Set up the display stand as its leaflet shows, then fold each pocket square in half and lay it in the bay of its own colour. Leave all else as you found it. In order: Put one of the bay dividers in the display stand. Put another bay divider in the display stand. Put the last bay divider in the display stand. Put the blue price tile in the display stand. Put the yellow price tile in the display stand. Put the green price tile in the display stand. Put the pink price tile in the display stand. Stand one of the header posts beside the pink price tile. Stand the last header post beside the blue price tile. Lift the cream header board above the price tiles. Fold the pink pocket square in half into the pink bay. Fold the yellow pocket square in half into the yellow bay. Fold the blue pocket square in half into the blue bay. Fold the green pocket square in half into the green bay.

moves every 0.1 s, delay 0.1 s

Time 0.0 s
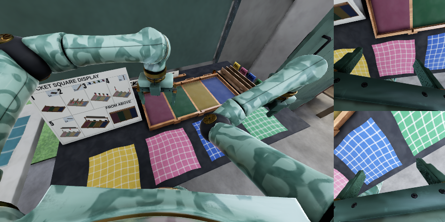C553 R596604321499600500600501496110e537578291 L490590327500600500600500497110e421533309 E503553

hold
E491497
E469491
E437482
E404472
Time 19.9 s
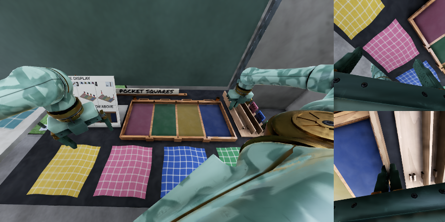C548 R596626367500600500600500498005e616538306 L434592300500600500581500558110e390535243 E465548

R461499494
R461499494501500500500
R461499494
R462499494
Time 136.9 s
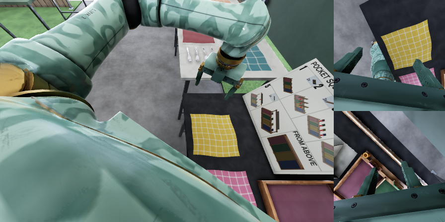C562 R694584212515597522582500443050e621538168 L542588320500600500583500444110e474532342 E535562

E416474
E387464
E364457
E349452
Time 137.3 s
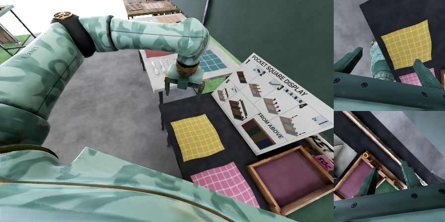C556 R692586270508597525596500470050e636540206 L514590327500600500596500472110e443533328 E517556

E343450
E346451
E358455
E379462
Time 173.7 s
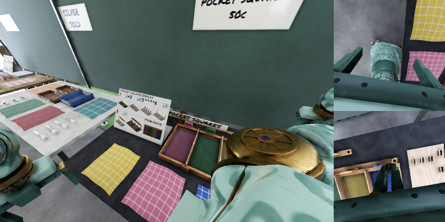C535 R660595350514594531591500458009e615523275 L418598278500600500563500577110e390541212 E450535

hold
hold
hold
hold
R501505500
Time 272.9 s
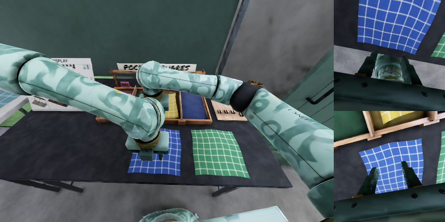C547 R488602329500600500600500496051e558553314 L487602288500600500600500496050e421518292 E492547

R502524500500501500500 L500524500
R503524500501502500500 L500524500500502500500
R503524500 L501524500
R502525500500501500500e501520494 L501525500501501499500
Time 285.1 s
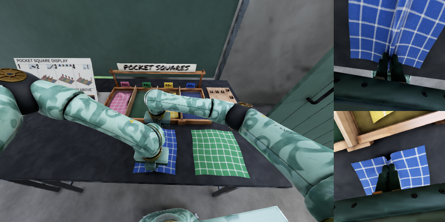C547 R490625329500600500600500493002e559570309 L487625289500600500600500492008e424536296 E492547

R500480500 L500480500
R500480499 L500480499
R500480499 L500480499
R500480500 L500480500
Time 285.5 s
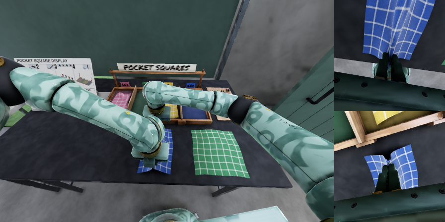C547 R490615329500600500600500493002e559564311 L487615289500600500600500492008e423529295 E492547

R500480500 L500480500
R500479500 L500480500
R500480501500501499500 L500480501
R500481503 L500482503
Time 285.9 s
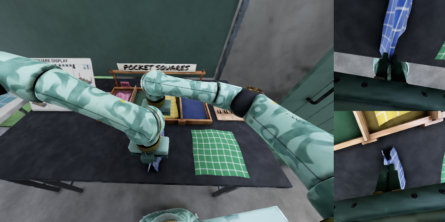C547 R490606330500600500600500492002e560558313 L487606289500600500600500492008e421522293 E492547

R500482505e498491502 L500482505
R501483507 L500483507
R500484509 L501484509
R500485511 L501485511
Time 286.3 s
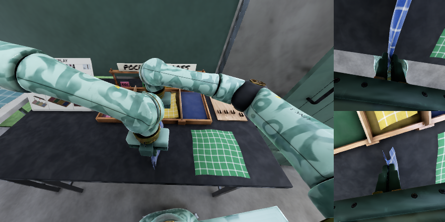C547 R490599333500600500600499492002e559553314 L487598291500600500600500492008e420517291 E492547

R500486512 L500486512
R501487513 L500487513
R501487514 L501488514
R500489512 L501490512
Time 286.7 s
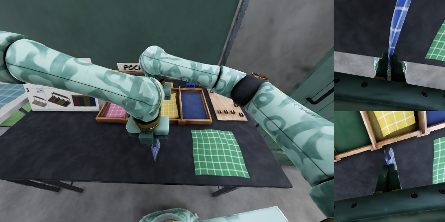C547 R490593338500600500600500492002e557548314 L487592297500600500600500492008e419513290 E492547

R500491509 L500492509
R500494505 L500494505
R500497503 L500496503
hold
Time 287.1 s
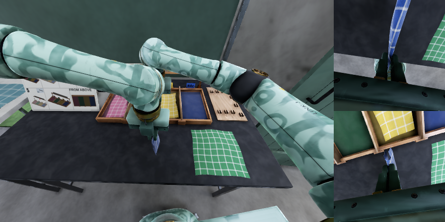C547 R490590342500600500600500492002e556546314 L487589301500600500600500492008e419512290 E492547

L500499500
hold
hold
hold
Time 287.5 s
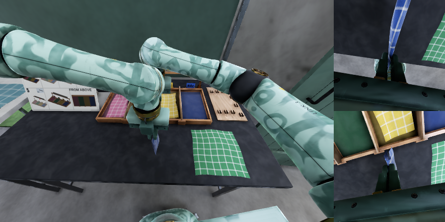C547 R490589342500600500600500492002e555545314 L487589301500600500600500492008e419512289 E492547

hold
hold
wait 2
B503496499
B506492498
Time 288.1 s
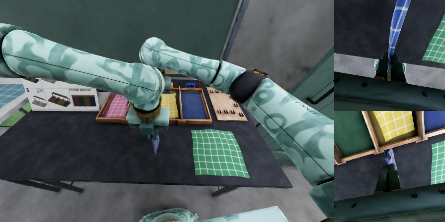C547 R490589342500600500600500492002e555545314 L487589301500600500600500492008e419512289 E492547

R502500501 B510487497
B513483496
B516479496
B518476495
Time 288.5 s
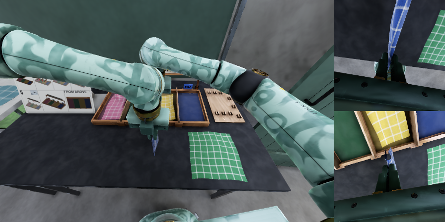C547 R490589342500600500600500492002e556545315 L487589301500600500600500492008e420512290 E492547

B519473495
L501500500 B521471494
B522470494
B521471494
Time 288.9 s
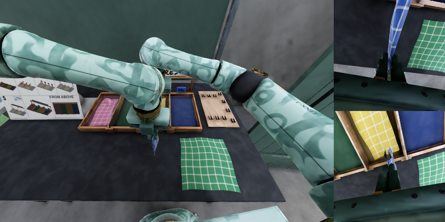C547 R490589342500600500600500492002e557545316 L487589301500600500600500492008e421512291 E492547

B521472494
B520473494
B518475495
B516479496
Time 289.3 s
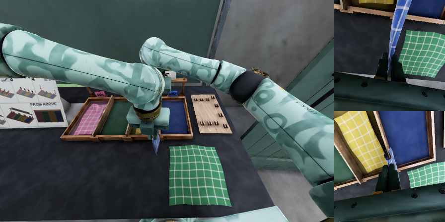C547 R490589342500600500600500492002e555545314 L487589301500600500600500492008e419512289 E492547

B514482496
B510486497
B506491498
L500499498500500500500 B503496499
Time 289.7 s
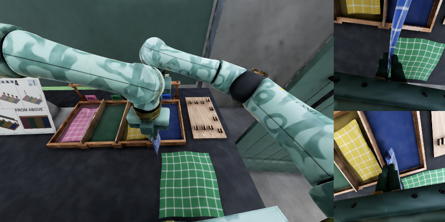C547 R490590342500600500600500492002e555545314 L487589301500600500600500492008e419512289 E492547

hold
hold
hold
hold
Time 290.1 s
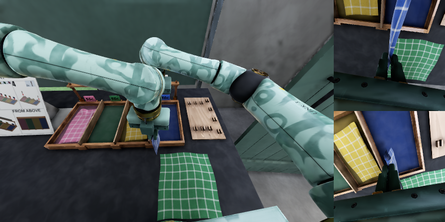C547 R490589342500600500600500492002e556545314 L487589301500600500600500492008e420512290 E492547

hold
hold
hold
hold
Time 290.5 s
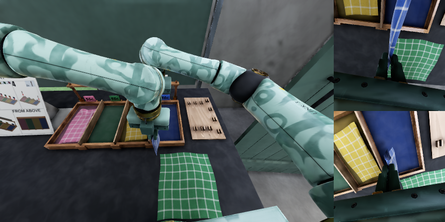C547 R490589342500600500600500492002e555545314 L487589301500600500600500492008e420512290 E492547

hold
hold
hold
hold
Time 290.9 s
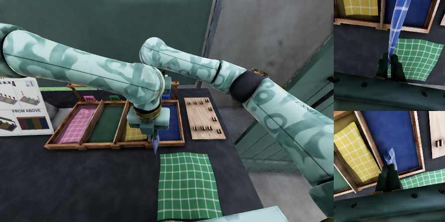C547 R490589342500600500600500492002e555545314 L487589301500600500600500492008e420512290 E492547

hold
hold
hold
hold
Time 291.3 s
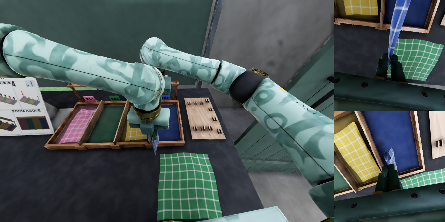C547 R490589342500600500600500492002e555545314 L487589301500600500600500492008e420512290 E492547

R500500502500500501500 L500500502500500501500
R499501506500499502500 L501501506500499502500
R499502511500498504500 L502502512500498504500
R498503516501498506500 L501503516500498506500
R498503519501498507500 L501504519501498507500
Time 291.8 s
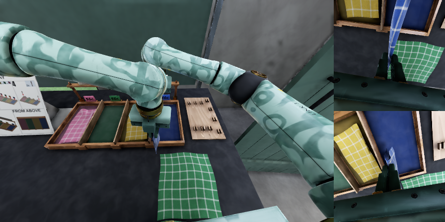C547 R490590345497600500600503493002e555547314 L487590304497600500600503494008e422512290 E492547

R498503520500497507500 L502504520501497507500
R498503521500497507500 L502504520501497507500
R497504520501497507500 L502504520501498507500
R496504519501497508500 L501505519501497507500
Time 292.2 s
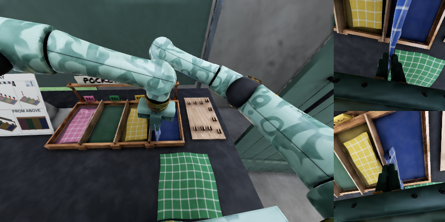C547 R489592354487599499599513497002e554551314 L488592313486599500599514498008e431513292 E492547

R496505518501497508500 L500507519501497507500
R495508516501498507500 L498509516500498507500
R493511514501499507500 L495511513500499507500
R492512511500500507500 L493513511501500507500
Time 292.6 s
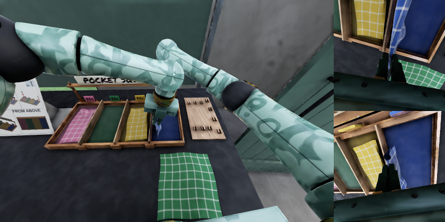C547 R487595362476597499597524501002e551553313 L488595321475597499597525501008e440516294 E492547

R492513508500500506500 L493513508501500506500
R494510505501500505500 L494510505500500504500
R496506502 L496506503500500503500
R498503501500500501500 L498503501
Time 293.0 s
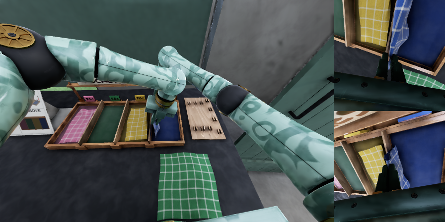C547 R484600366467594499594533502002e549556312 L485600325467594499594533502008e444520295 E492547

R499501500 L500502500
R499502499 L500503499
R500504499 L500504499
R501506499 L501506499
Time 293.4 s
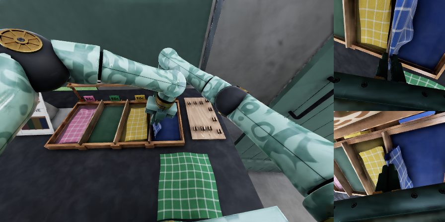C547 R483602367466594499594534501002e548557312 L484602325465594499594535502008e445521295 E492547

R503507500 L503507500
R506506500 L506506499500500499500
R508506500 L508506499
R510505499 L510505500501500499500
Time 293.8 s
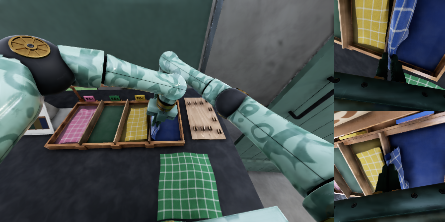C547 R485605367466594499594534501002e549559311 L485605325466594499594534502008e446523295 E492547

R511505499500500499500 L511505500
R511505500 L511505499500500499500
R510506500500500499500 L510506499500500498500
R509506500500500498500 L510506500
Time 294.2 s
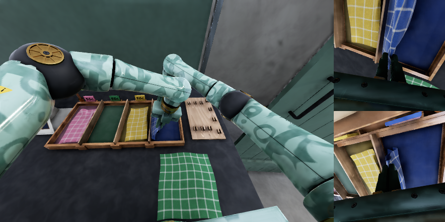C547 R489607367467594499594533501002e553561311 L489607326467594499594533502008e450526296 E492547

R509507500 L510506500500500499500e504513501
R510507500500500499500 L510507499500500498500e502515502
R510507500500500499500 L509508500e502513501
R509507500500500498500 L509507500500500498500
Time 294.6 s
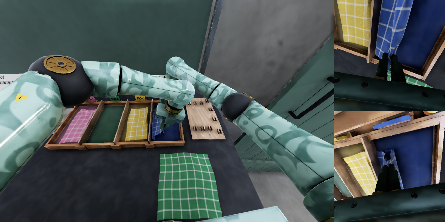C547 R493610367469595499595531501002e555562311 L494610326469595499595531502008e452531296 E492547

R509507499 L509507499
R509507499500500499500 L509507499
R509508500500500498500 L509508499500501498500
R508508500 L508508500
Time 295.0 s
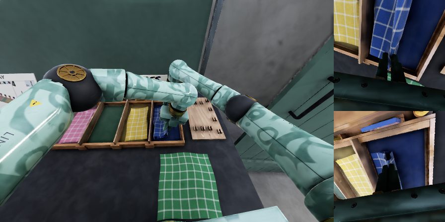C547 R498614367471596499596529501002e558564311 L498614326471596499596529502008e455534296 E492547

R508508500500500498500 L508508500501500498500
R509508500 L509509500501500498500
R509509500500500498500 L508509499500500498500
R508509500 L508508499500500498500
